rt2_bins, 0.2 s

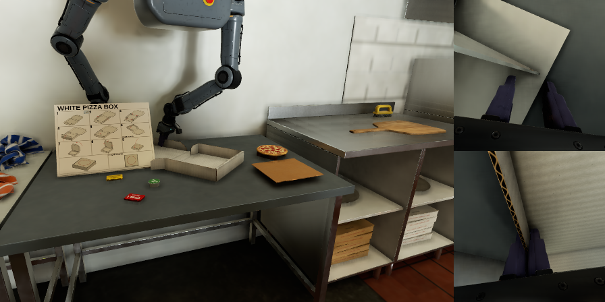R 367 -47 19, 34 18 -92, -47 88 0, 7. L 348 317 31, -23 34 -91, 97 1 -24, 40. Base. Camera -1005 527 461, 76 -57 -31, -59 -81 2

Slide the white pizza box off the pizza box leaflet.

0 128 128 128 128 128 128 255 121 133 128 128 128 128 146 128 128 128
